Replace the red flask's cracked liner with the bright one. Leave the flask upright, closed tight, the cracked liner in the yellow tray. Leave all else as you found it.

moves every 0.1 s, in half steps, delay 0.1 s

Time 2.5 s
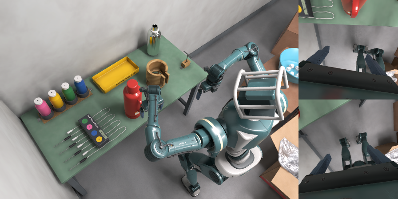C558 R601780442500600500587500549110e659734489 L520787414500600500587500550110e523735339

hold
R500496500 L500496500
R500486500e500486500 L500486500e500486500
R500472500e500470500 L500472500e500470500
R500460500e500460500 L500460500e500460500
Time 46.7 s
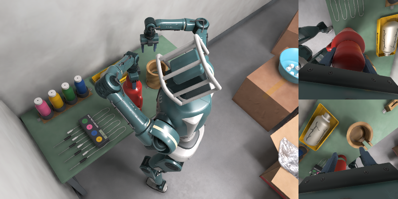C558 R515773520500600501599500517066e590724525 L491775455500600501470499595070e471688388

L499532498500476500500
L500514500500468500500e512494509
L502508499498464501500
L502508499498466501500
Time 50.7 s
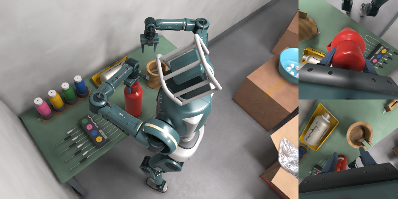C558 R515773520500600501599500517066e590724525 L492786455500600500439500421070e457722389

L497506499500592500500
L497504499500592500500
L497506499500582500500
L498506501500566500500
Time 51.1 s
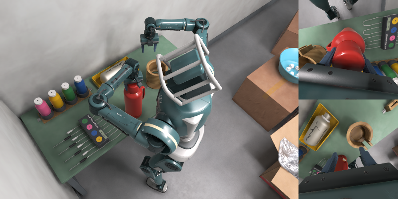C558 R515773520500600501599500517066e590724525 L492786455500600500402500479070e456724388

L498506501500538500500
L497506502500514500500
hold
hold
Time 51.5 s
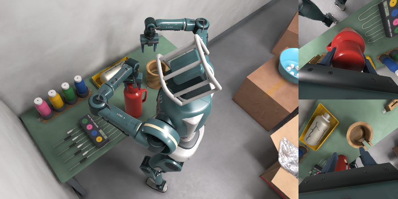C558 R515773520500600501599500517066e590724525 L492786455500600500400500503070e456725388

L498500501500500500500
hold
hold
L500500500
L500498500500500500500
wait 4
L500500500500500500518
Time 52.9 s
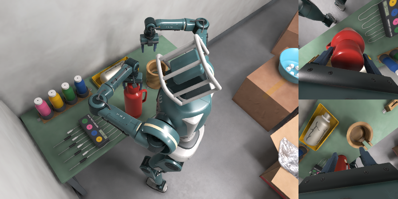C558 R515773520500600501599500517066e590724525 L491786455501600500400501504088e456725388

hold
L500502500500488500500
L500506500501466502500
L500506500501442502500
L500502500500418500500
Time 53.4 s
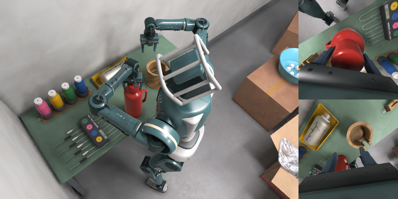C558 R515773520500600501599500517066e590724525 L491787455500600500400500492088e456726388

L500500500502402499500e501496502
L500500500500396500500
L500500500500396500500e501494502
L500502500500396500500
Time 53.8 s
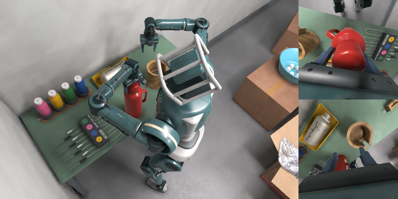C558 R515773520500600501599500517066e590724525 L491787455500600500429500429088e456725388

L500500500500396500500e502490499
L500500500500394500500
L500498500500404500500
R500498500 L500498500500426500500
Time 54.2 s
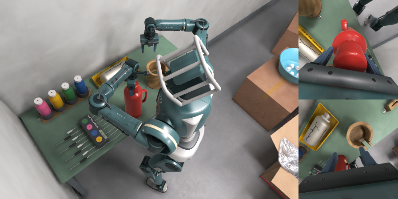C558 R515773520500600501599500517066e590725525 L491787455500600500501500400088e456724388

L500504500500452500500
L502510499
L502518496500496500500
L501524497
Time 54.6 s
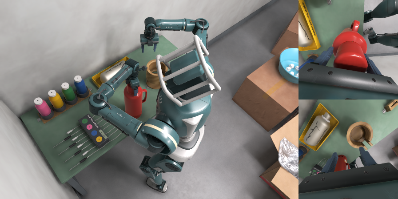C558 R515773520500600501599500517066e590725525 L491788455500600500539500408088e456724389

L500526500
L500526500500500500500
L498524501
hold
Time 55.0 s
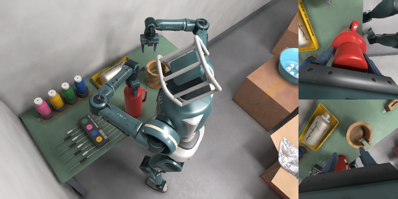C558 R515773520500600501599500517066e590725525 L492789454501600499539498408088e456725389

hold
L498526501504506502500
L498530501504518502500
L498534501504534502500
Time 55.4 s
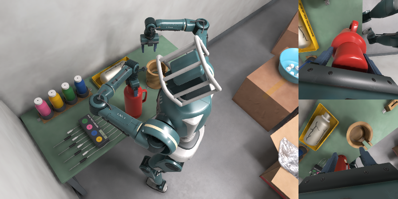C558 R515773520500600501599500517066e590725525 L492789454502600499536498407088e456726389

L497538502504552502500
L497538502504562502500
L496540500504564502500
L496540500505564501500
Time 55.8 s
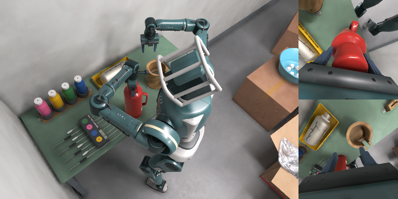C558 R515773520500600501599500517066e590725525 L492789454501600498499498400088e457727389

L497540502505564501500
L497540502505564501500
L496540500506564499500
L497540502506564499500
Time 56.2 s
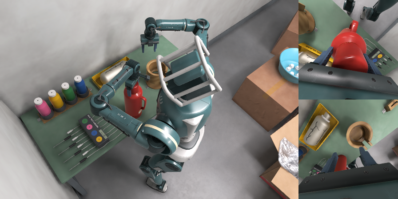C558 R515773520500600501599500517066e590725525 L492789454500600498453498412088e457727390

L495540503506564499500
L495540503505566497500
L495540503505566497500
L495540503504558495500
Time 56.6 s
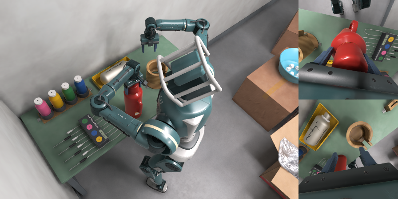C558 R515773520500600501599500517066e590725525 L492789454499600499418498443089e457728390

L497540502502542496500
L499502503500490500500
hold
L499504503
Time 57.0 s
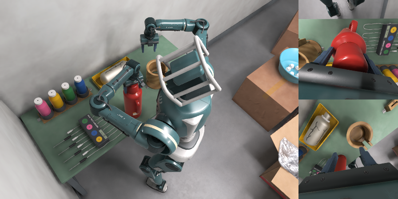C558 R515773520500600501599500517066e590725525 L492789455498600499413498452088e457728389

hold
hold
L500490500501502497516
L500472500
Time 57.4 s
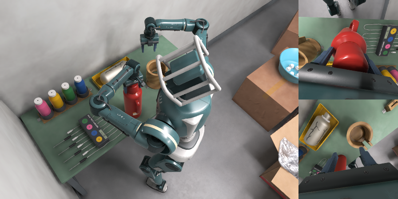C558 R515773520500600501599500517066e590725525 L492789455498600499413498452088e457728389

L498444501500500500500
L499422498
L501410495e503450494
R500502500 L503410489e503448489
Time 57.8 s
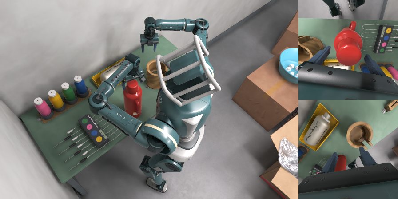C558 R515773520500600501599500517066e590725525 L492775454499600499412498452104e457723389

L506420471e497456479
L510434454e491466468
L511454456
L508474470
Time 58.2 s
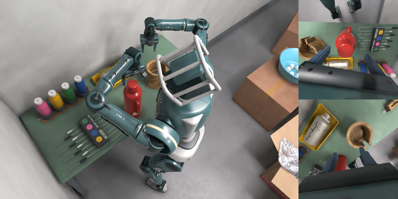C558 R515773520500600501599500517066e590725525 L493759447499600500412499452104e456713384

L504490486
hold
L500502500
hold
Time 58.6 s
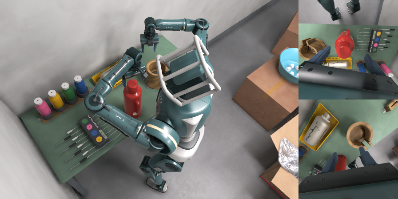C558 R515773520500600501599500517066e590725525 L494756444499600499412498452104e455711382

hold
hold
L500500500
hold
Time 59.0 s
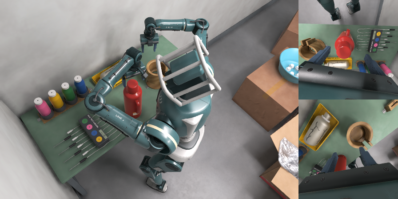C558 R515773520500600501599500517066e590725525 L494756444499600499412498452104e455711382

hold
hold
hold
hold
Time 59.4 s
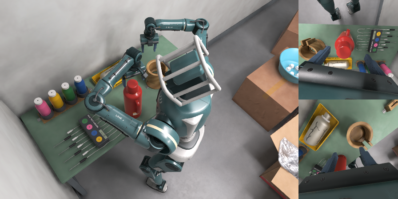C558 R515773520500600501599500517066e590725525 L494756444499600499412498452104e455711382

done
